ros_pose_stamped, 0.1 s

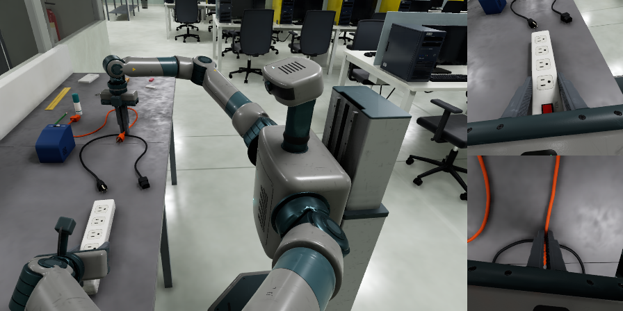R 575 -511 877, 0 -1 -100, -98 17 0, 6. L 551 120 885, 3 -82 -57, -100 -4 0, 52. Base. Camera 317 664 1453, -14 -85 -51, -99 14 4
right_pose: {position: {x: 0.5755, y: -0.5111, z: 0.8766}, orientation: {x: 0.643, y: -0.766, z: 0.002, w: 0.003}}
right_gripper: {position: 0.0055}
left_pose: {position: {x: 0.5510, y: 0.1201, z: 0.8846}, orientation: {x: 0.641, y: -0.613, z: 0.333, w: 0.321}}
left_gripper: {position: 0.0518}
base: {forward: 0.0000, left: 0.0000, turn_left: 0.000}

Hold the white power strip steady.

right_pose: {position: {x: 0.5723, y: -0.5292, z: 0.8904}, orientation: {x: 0.643, y: -0.766, z: 0.001, w: 0.002}}
right_gripper: {position: 0.0000}
left_pose: {position: {x: 0.5510, y: 0.1202, z: 0.8847}, orientation: {x: 0.641, y: -0.612, z: 0.333, w: 0.322}}
left_gripper: {position: 0.0415}
base: {forward: 0.0000, left: 0.0001, turn_left: 0.000}
